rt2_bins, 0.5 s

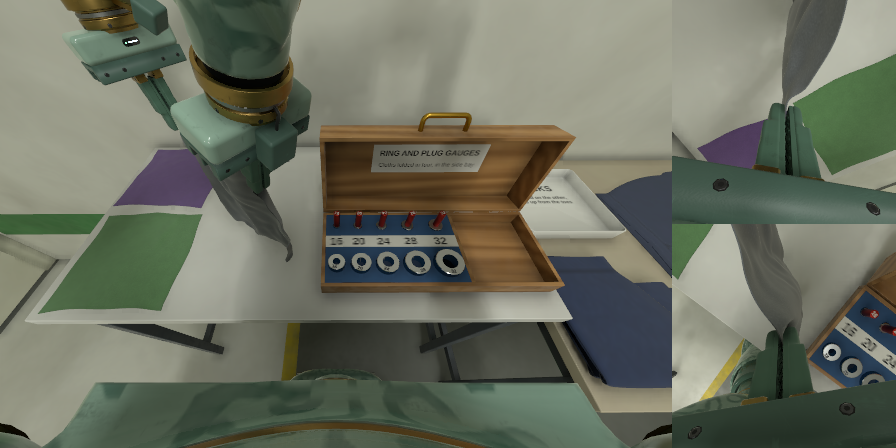R 366 102 275, 19 24 -95, 76 -65 -1, 2. L 507 270 276, -6 -6 -100, -77 64 1, 2. Base. Head 0 54. Camera 148 0 480, 58 0 -81, 0 -100 0

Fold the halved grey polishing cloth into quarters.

0 123 121 125 123 131 76 254 154 90 125 130 127 77 255 128 128 128 128 128
